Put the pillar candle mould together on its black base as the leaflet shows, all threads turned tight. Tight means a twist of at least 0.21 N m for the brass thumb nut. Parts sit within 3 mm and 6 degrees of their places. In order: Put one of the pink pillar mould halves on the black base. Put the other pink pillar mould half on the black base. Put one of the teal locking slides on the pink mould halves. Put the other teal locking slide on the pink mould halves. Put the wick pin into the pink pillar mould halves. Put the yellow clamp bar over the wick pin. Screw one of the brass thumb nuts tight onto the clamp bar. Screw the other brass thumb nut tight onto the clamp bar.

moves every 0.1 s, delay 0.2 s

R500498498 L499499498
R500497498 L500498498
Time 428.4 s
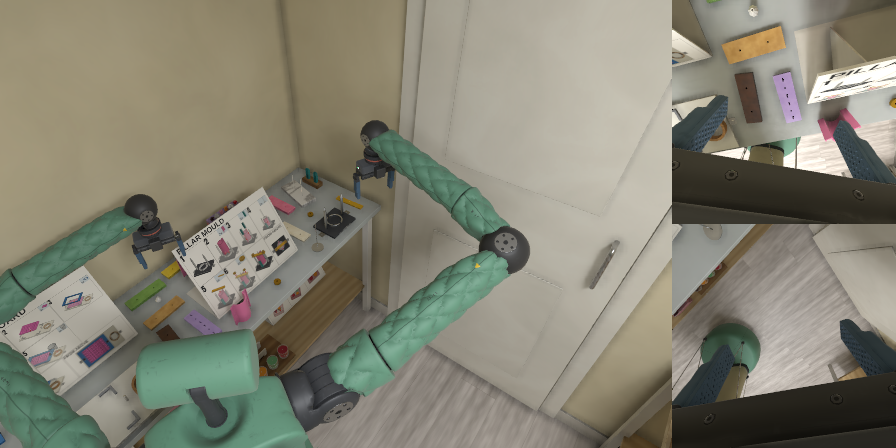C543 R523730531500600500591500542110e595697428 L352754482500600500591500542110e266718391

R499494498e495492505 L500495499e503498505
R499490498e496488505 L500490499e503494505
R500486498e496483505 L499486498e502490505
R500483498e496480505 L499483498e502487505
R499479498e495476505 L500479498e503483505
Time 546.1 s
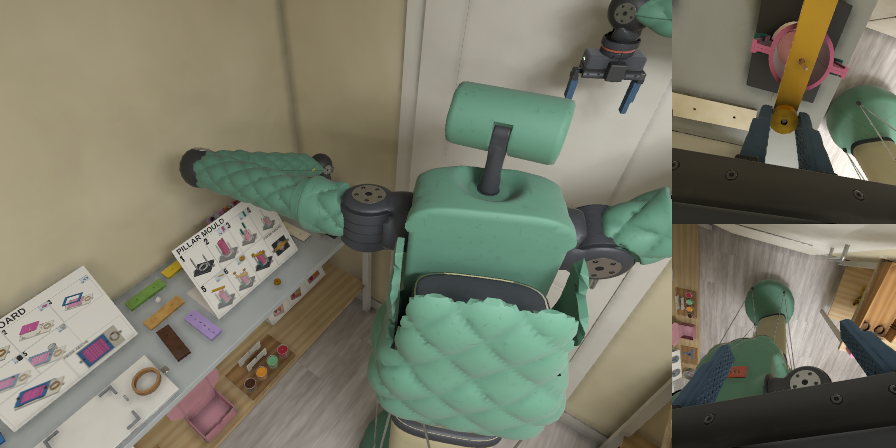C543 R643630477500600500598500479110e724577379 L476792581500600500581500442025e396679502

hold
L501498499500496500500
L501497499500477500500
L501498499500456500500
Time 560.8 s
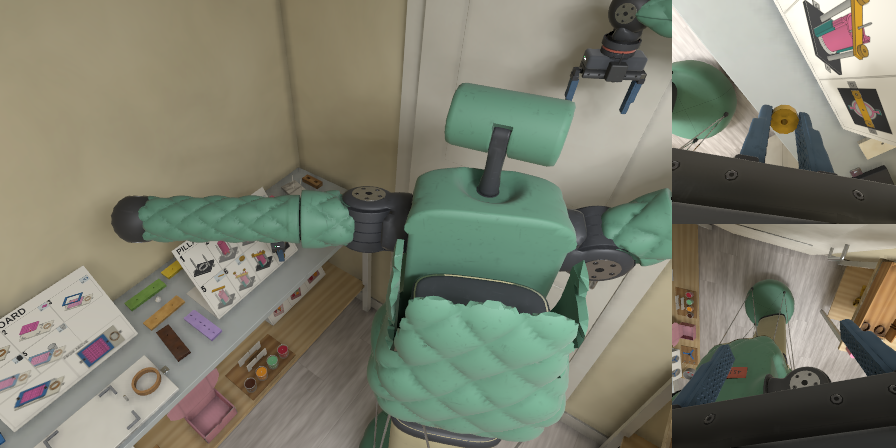C543 R644630476500600500598500479110e724577380 L441790526500600500477500597025e377669439

L530478541500470500500
L531485543500469500500
L532489544500469500500
L533491544501468500500
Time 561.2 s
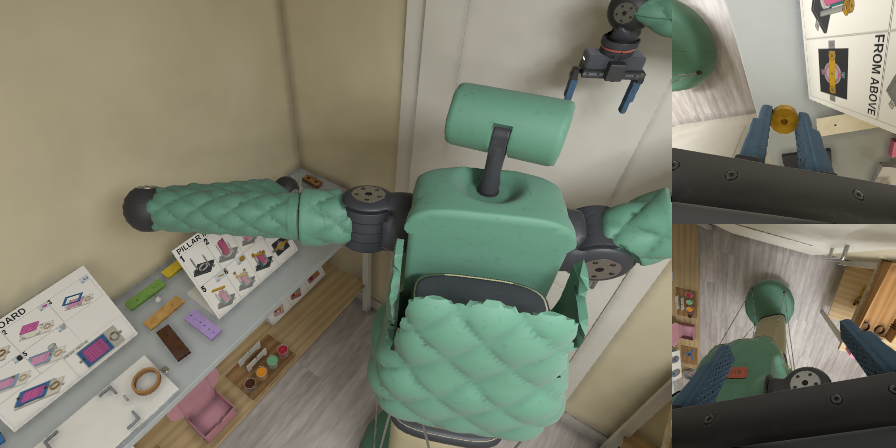C543 R643630477500600500598500479110e724577380 L452783542500600500442500581025e379672455

L532492543501468501500
L532492544500468500500
L533492544500467500500e520504556
L533492544501467500500e522503553
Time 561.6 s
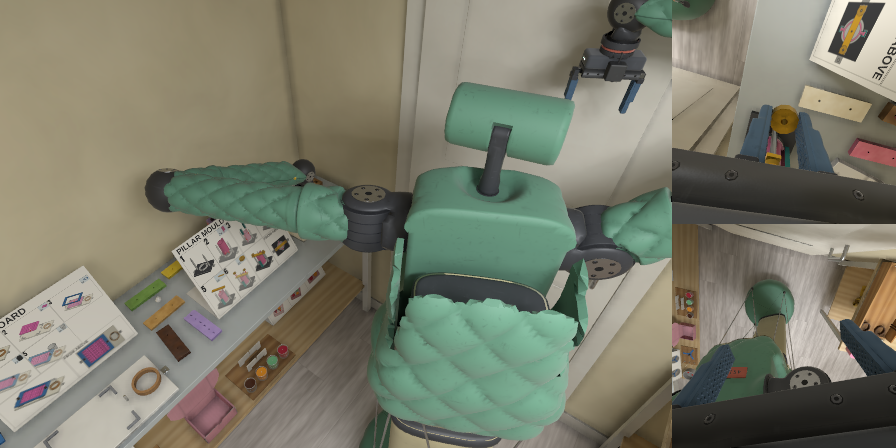C543 R644630477500600500598500479110e725577379 L465780561500600499411500546025e384676478

L533492546501468501500e525504553
L531495543500468500500e526506549
L532496544501468500500e529506549
L532500543501468500500e531506548
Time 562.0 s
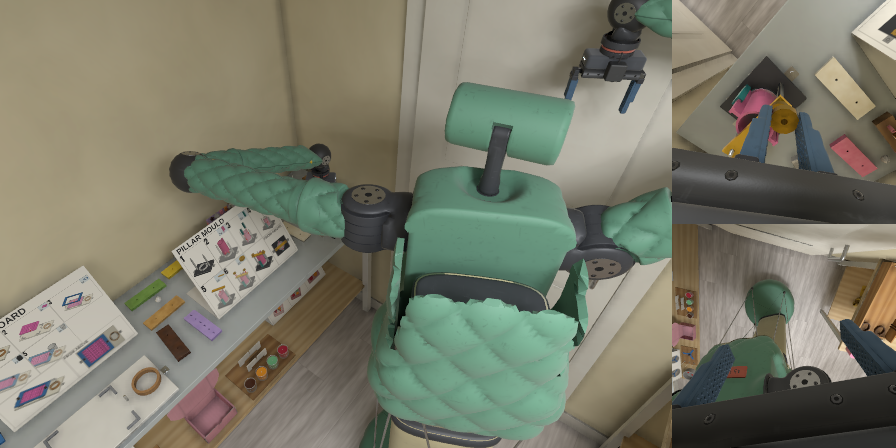C543 R644630477500600500598500479110e724577379 L479778581500600499400500498025e394678499

L529509539501471500500
L526517535501474500500
L517520523500482500500
L509519511500491500500
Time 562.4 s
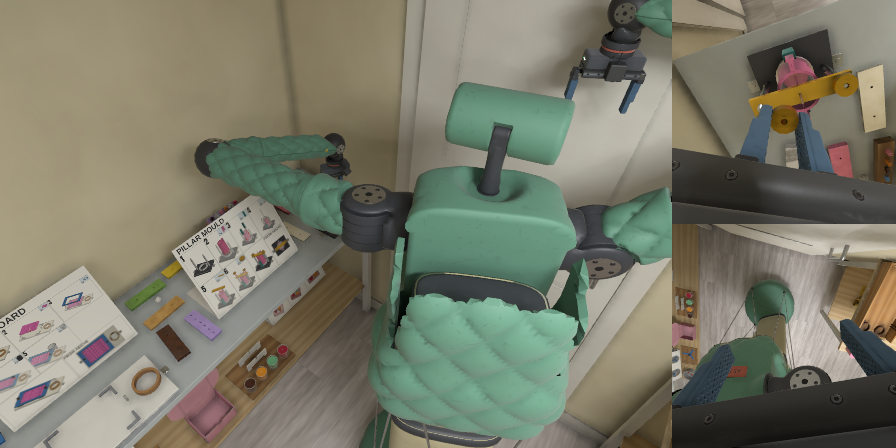C543 R644630477500600500598500479110e724577379 L491782599500600500410500456025e406681517

L503511503501496500500
hold
hold
hold
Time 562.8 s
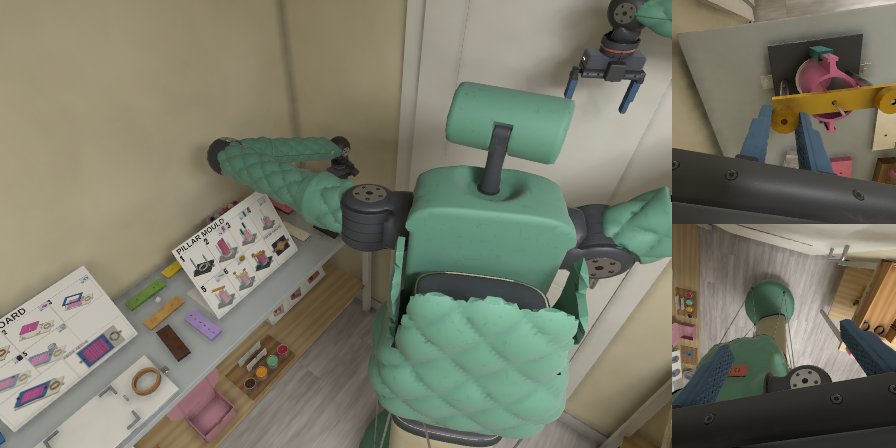C543 R643630477500600500598500479110e724577378 L494788603500600500415500447025e410684521

hold
hold
L501500499
L500501498500502500500
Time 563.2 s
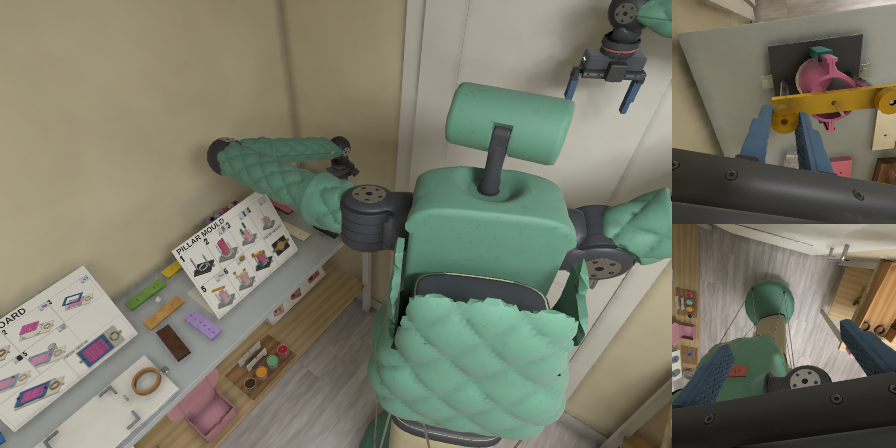C543 R644630477500600500598500479110e724577379 L494788603500600500415500448025e410684521

L500501498500511500500
L500500499500521500500e505498506
L501500499500526500500
L502499499500527500500
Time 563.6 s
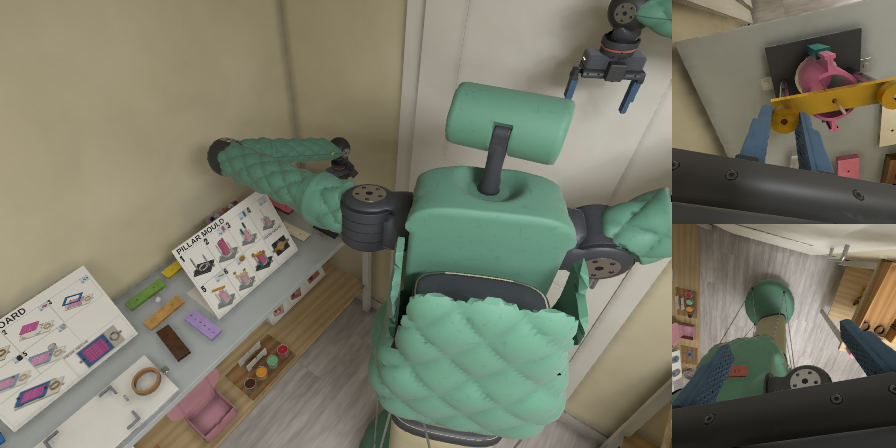C543 R643630477500600500598500479110e724577379 L493789603500600499408500462025e410684522

L501500498500526500500
L500500499500527499500
L500501499500527499500
L501500498500526500500
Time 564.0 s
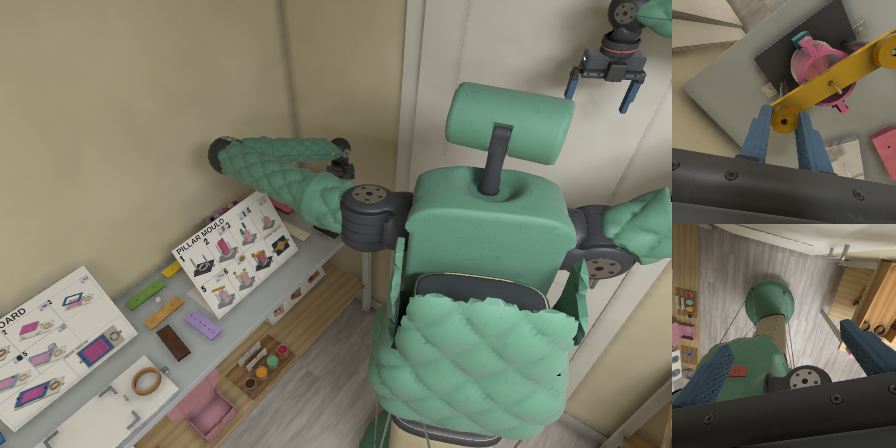C543 R644630477500600500598500479110e724577379 L494790603501600499400501506025e410684522

L501499498500526500500e505498506
L501499499500526500500
L501500499500527500500
L500500499501526500500
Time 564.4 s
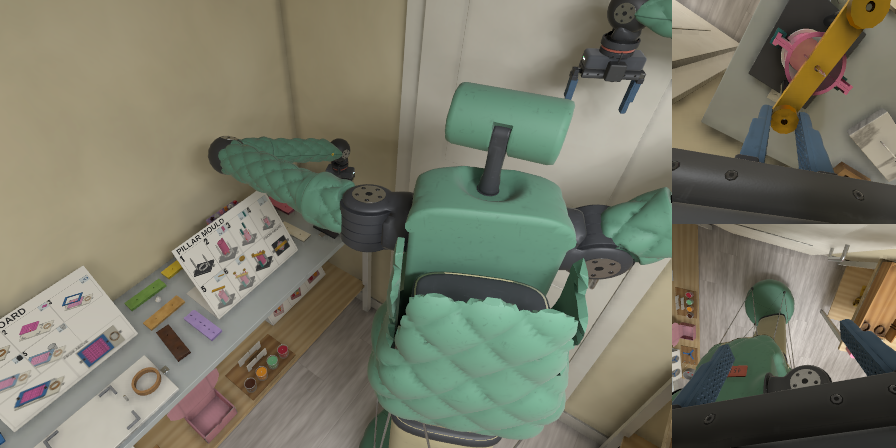C543 R643630477500600500598500479110e724577379 L494791603500600499408501540025e411683523

L501500498500527500500
L500500499500526500500
L500500499500527499500e505498506
L500501499500528500500
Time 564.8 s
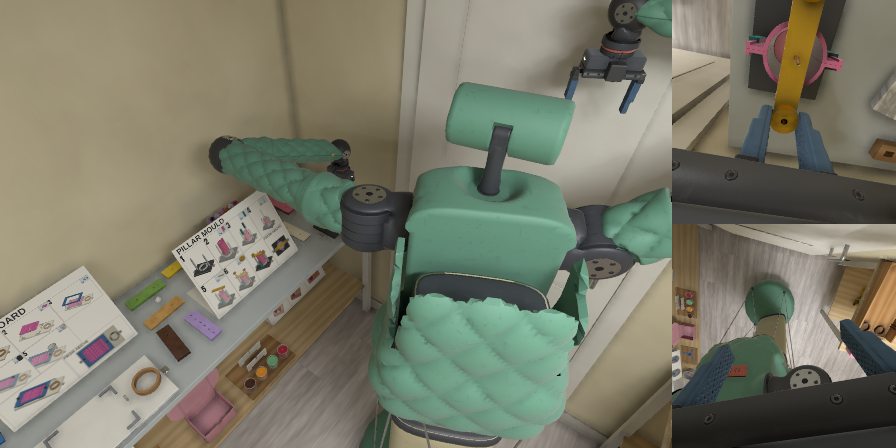C543 R644630477500600500598500479110e724577379 L494791603500600500431500573025e411683523

L500501499500537500500
L500501499500546500500
L500501499500551500500
L500501499500552500500e505500505
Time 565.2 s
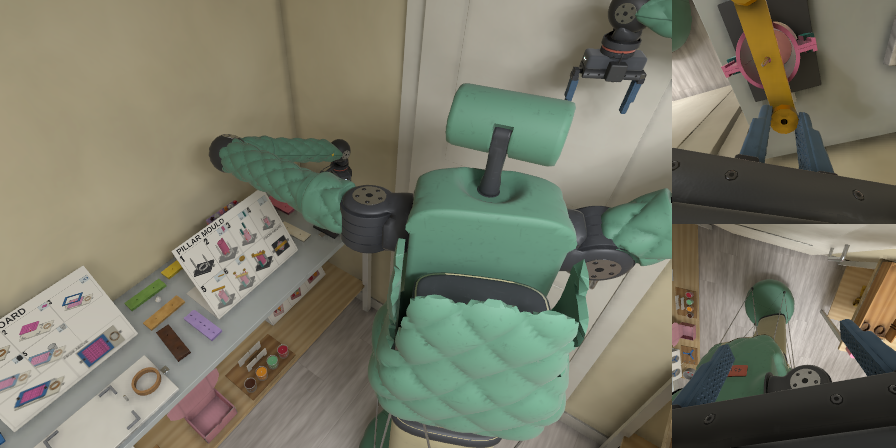C543 R644630477500600500598500479110e724578379 L494791603500600499479501598025e411682523

L500501499500551499500
L500501499500552499500e505497506
L500501500500552500500
L500501500501552500500
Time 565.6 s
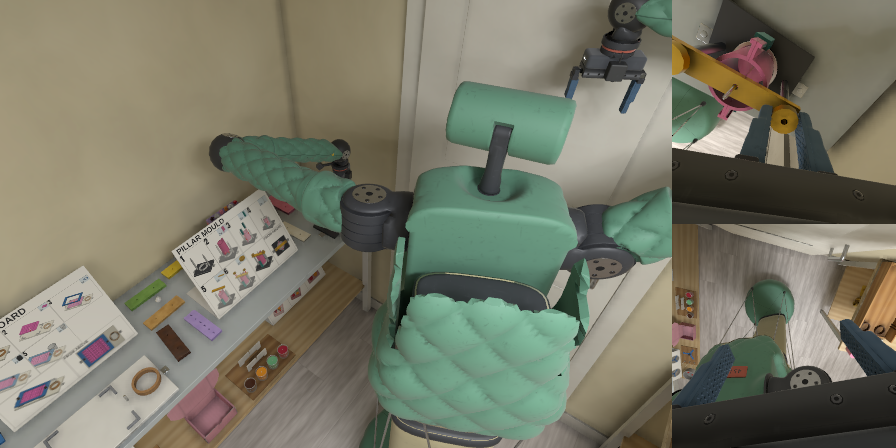C543 R644631477500600500598500479110e724577379 L494791602501600499553501585025e412681524

L500501500501552499500
L500501500501552500500e505499505
L500500500501551500500
L501500500500551499500
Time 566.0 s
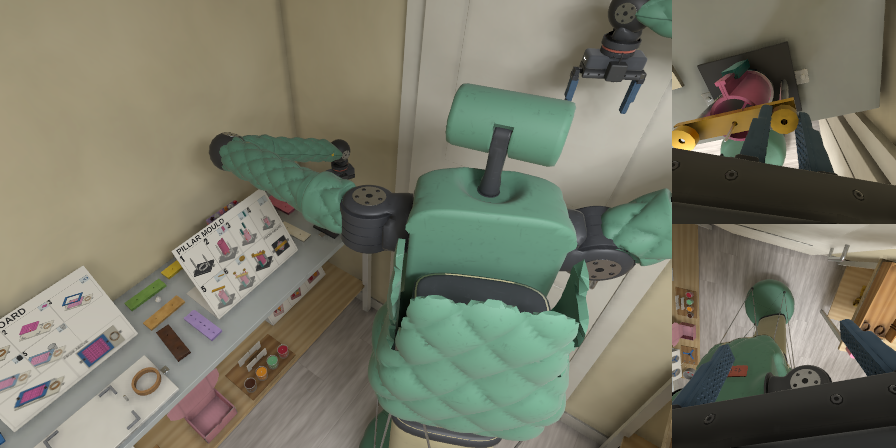C543 R644630477500600500598500479110e724577379 L494791602500600499599500515025e412681524

L501500500500552500500e505498506
L501500500501548500500
L501500500501530499500
L501500500501512499500
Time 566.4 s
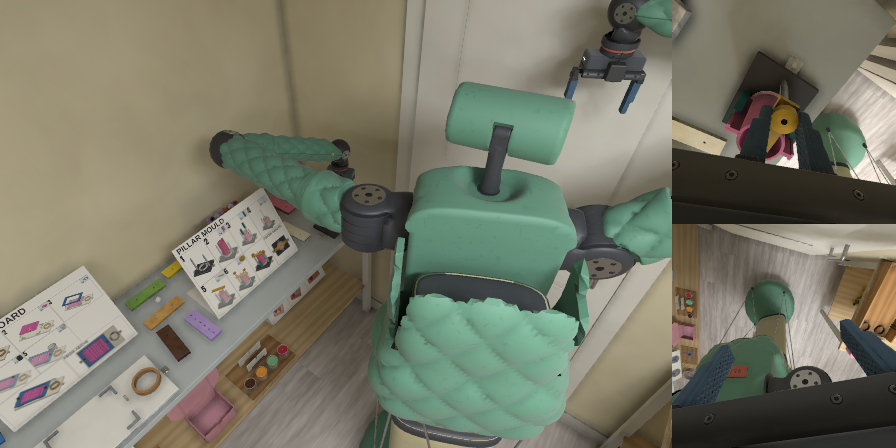C543 R644630477500600500598500479110e724577379 L493791602500600499584499446025e412679524

hold
L501500500500500500500
hold
hold
L501500500501499500511
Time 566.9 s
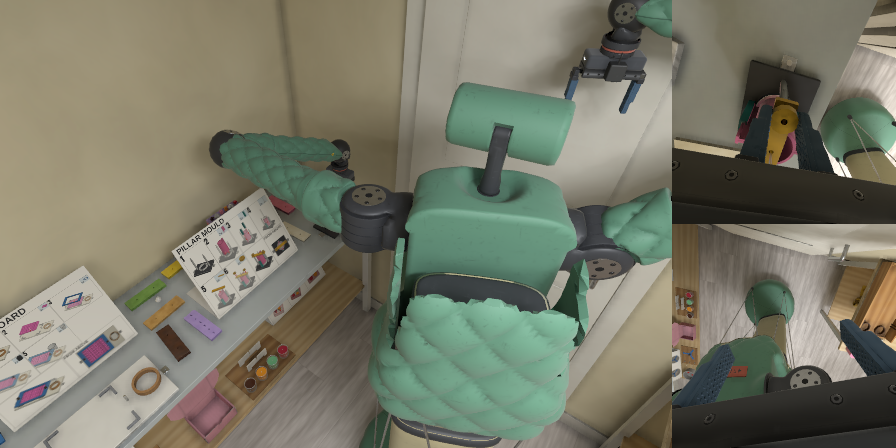C543 R644630477500600500598500479110e724577379 L493791602500600499582499442025e412679524

hold
hold
L502500500500500500500
L501498499500496500500
L501497498500477500500
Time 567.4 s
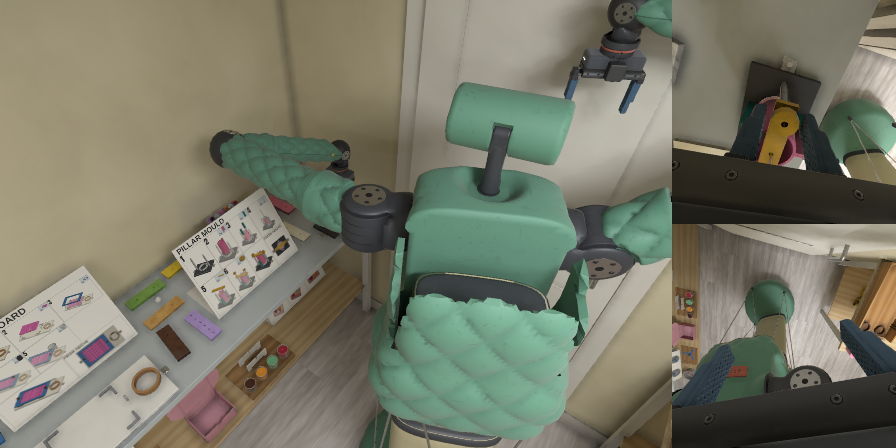C543 R643630477500600500598500479110e724577379 L494792603500600499582499442036e412680525

L501497498500457500500
L501498498500447501500e504502504
L500498499500445501500
L501498499500444500500
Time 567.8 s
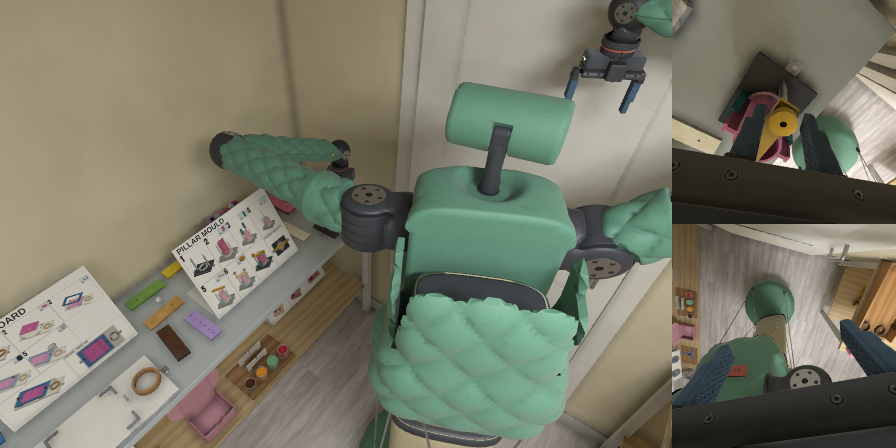C543 R643630477500600500598500479110e724577379 L494792602500600499600500492036e412680524

L501499499500446500500e502503502
L500498499500445501500
L501497499500444501500
L501498498500444500500e503503503
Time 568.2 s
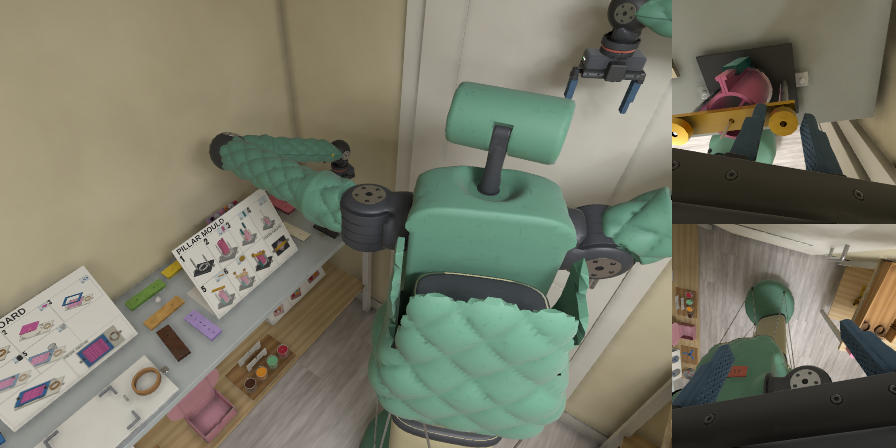C543 R643630477500600500598500479110e724577379 L494792603500600499574500567036e412681524

L501498499501445500500
L500498499500445501500
L500498498500445501500e503504503
L501499499500445500500
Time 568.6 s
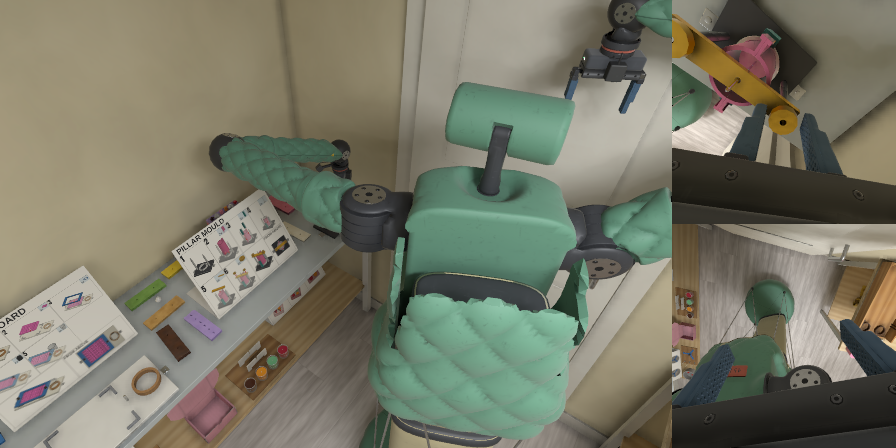C543 R643630477500600500598500479110e724577379 L494791603500600499500501600036e411682523

L501498499500445500500
L500498499500445500500e503502503
L500498499500445501500
L501497499500445501500
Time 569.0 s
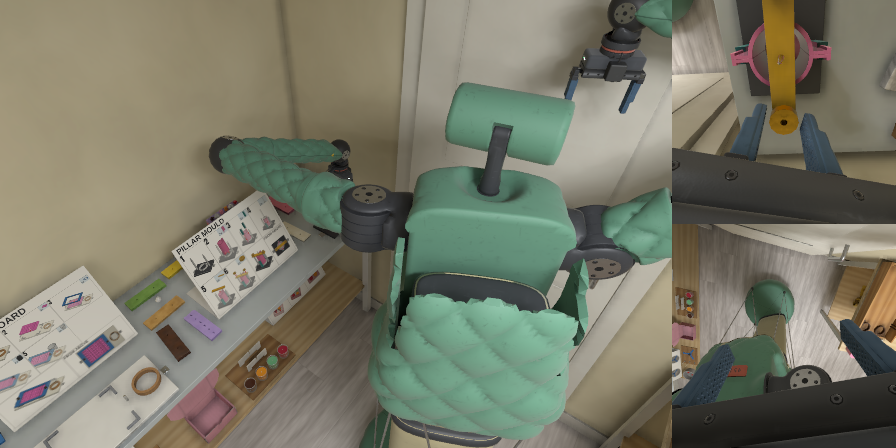C543 R643630477500600500598500479110e724577379 L493792603501600499420501560036e411683523

L501498498500446501500
L501498498500444500500e503502503
L501498499500445500500
L500497499500445501500
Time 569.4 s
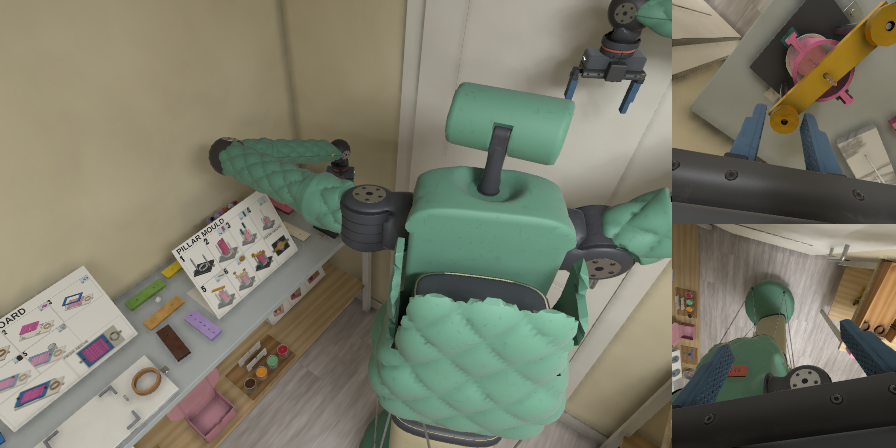C543 R644630477500600500598500479110e724577379 L494792602500600499400500493036e411684522

L500499498500445501500
L501498499500445501500e503503503
L501498499500445500500
L501498499500445500500
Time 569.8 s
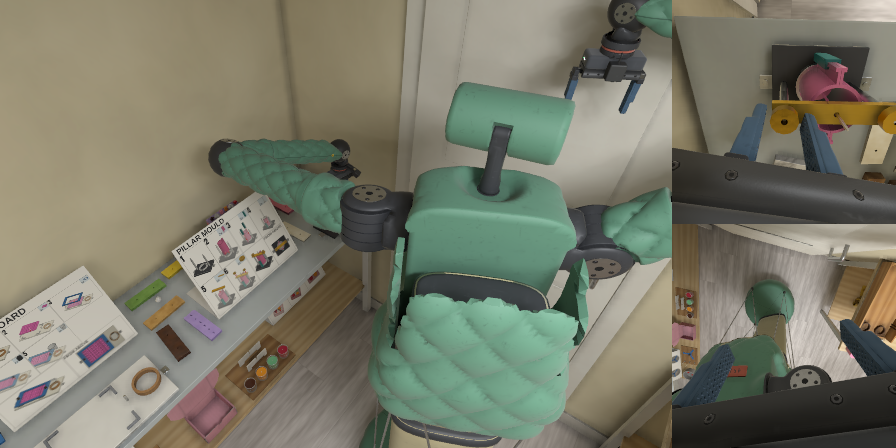C543 R643630477500600500598500479110e724577379 L494791603500600499438499422036e410685522

L500499498500445501500e503502503
L501497499500444501500
L502497499500448500500
L501498499500468500500
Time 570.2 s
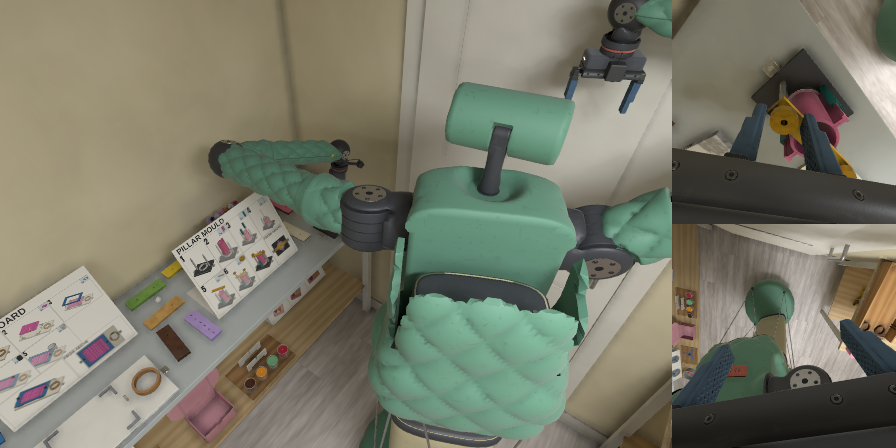C543 R643630477500600500598500479110e724577379 L494791603500600499515499401036e410686521

L500499499500488500500
hold
hold
L501497499500500500464
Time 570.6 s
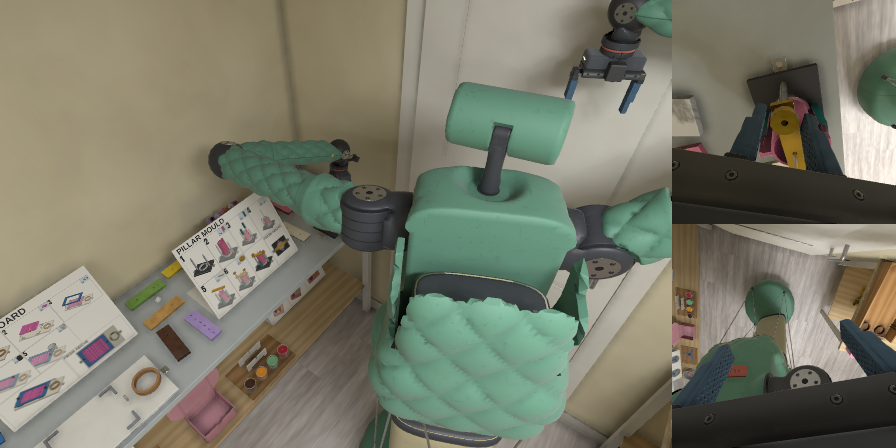C543 R643630477500600500598500479110e724577379 L494791603501600499542499409036e410687521

hold
hold
hold
L500499499500504501500
L500499499501523501500
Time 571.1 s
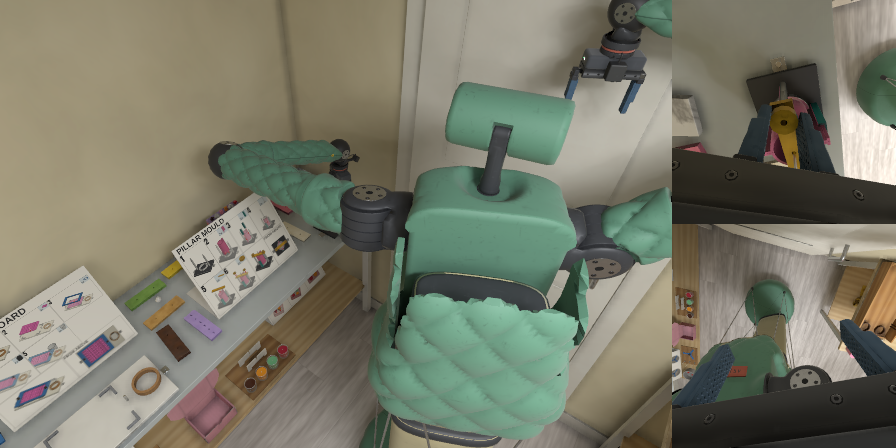C543 R644630477500600500598500479110e724577379 L494791603501600499543499410027e410687521

L500499499501544500500e504497505
L500499499500553499500
L501499499500556500500
L501498499501555500500e504498505
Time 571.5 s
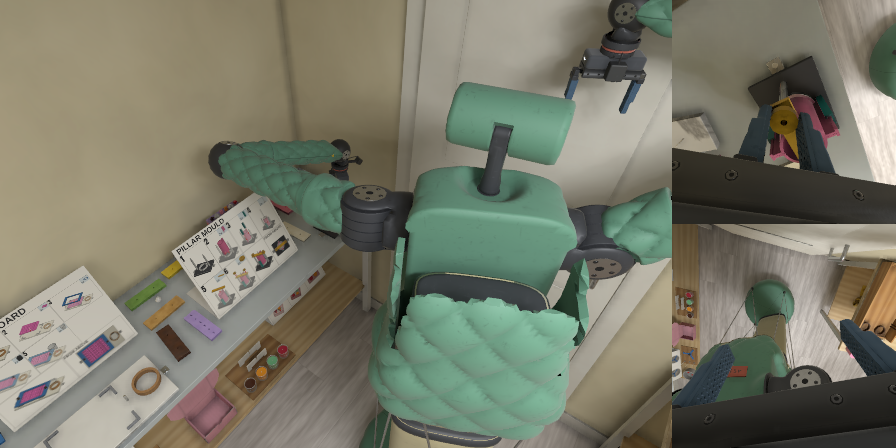C543 R644630477500600500598500479110e724577379 L494791602500600499500499400027e410686521

L501498499501554500500
L501499499500555500500
L501499499500555499500e504499505
L501499499501555499500
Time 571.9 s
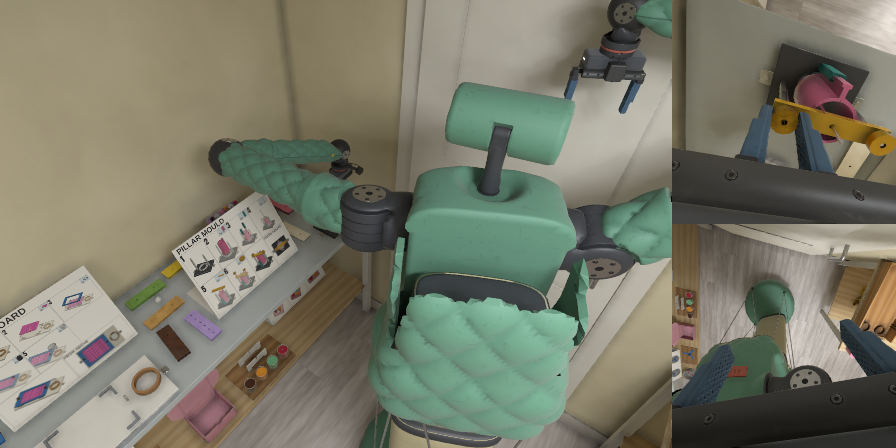C543 R643630477500600500598500479110e724577379 L494791602500600499421499439025e411685522

L501499499501556499500
L501499499500556499500e504497505
L501499499500555500500
L501499499500555499500
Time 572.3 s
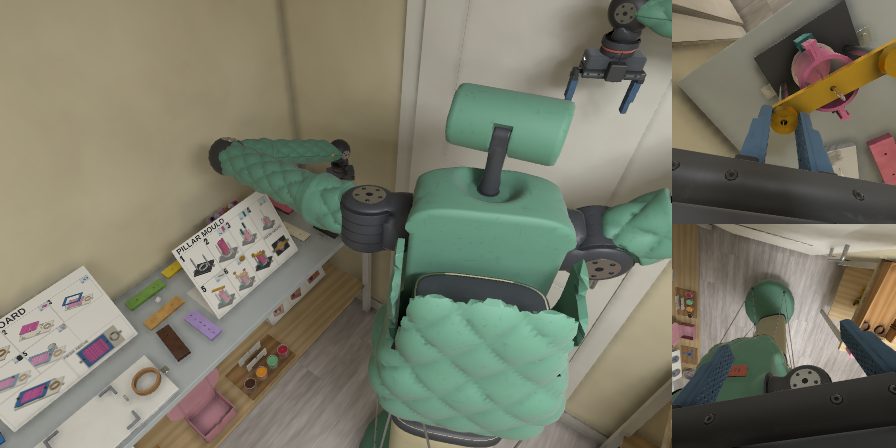C543 R643630477500600500598500479110e724577379 L494791602500600499400500507025e411684523

L501499499500555499500
L501499499500555499500e504499504
L501499499500556499500
L501499499500556499500e504496505
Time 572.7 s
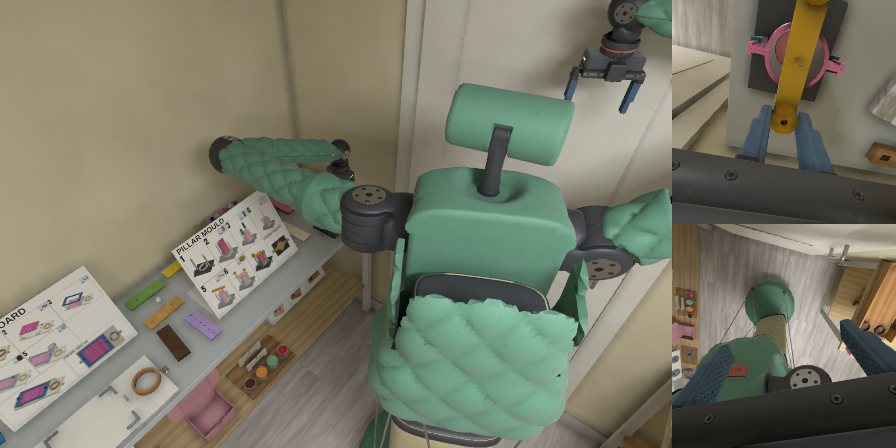C543 R643630477500600500598500479110e724577379 L494791602500600499437501577025e411683523

L501499499500556499500
L501499499500556499500
L501499499500556499500e504500504
L501499499500556499500
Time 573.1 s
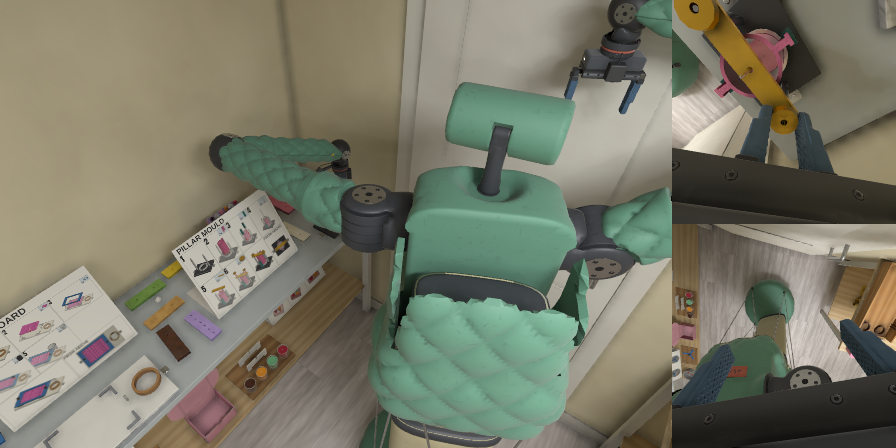C543 R644630477500600500598500479110e724577379 L494791602500600499524501597025e411682523

L501499499501556499500e504496505
L501499499501554500500
L501499499500555500500
L501499499500555500500
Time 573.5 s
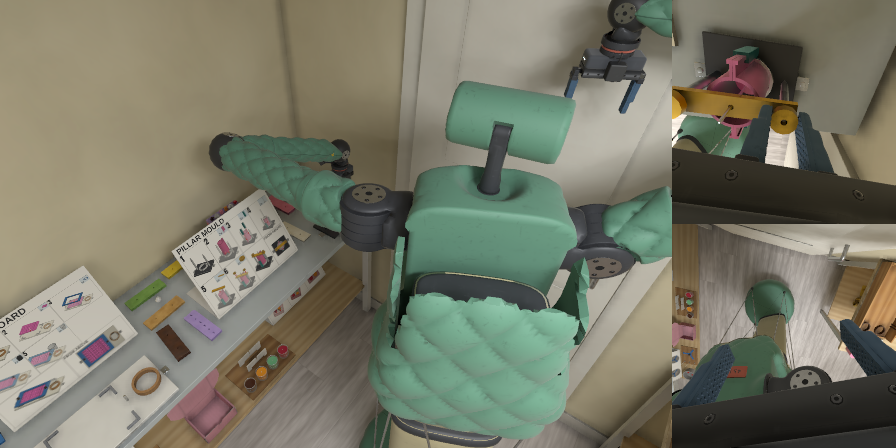C543 R643631477500600500598500479110e724577379 L494791602500600499582500557025e412680524

L501499499500556500500e505500505
L501499499500557499500
L501499499500552499500e505496506
L501499499500532500500
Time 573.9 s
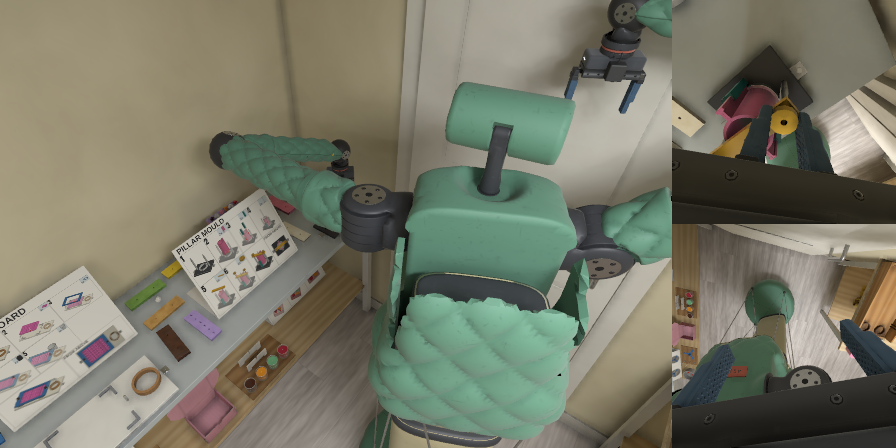C543 R643630477500600500598500479110e724576379 L494791602500600499598500478025e412680524

L501499499500512500500
hold
hold
L501499499500500500511
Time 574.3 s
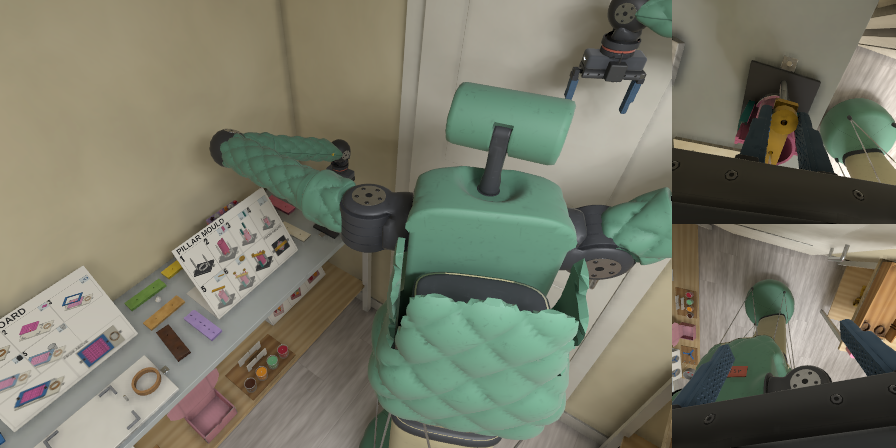C543 R644630477500600500598500479110e724577379 L494791602500600499582499442025e412679525

hold
hold
L501498499
L501497499501495500500
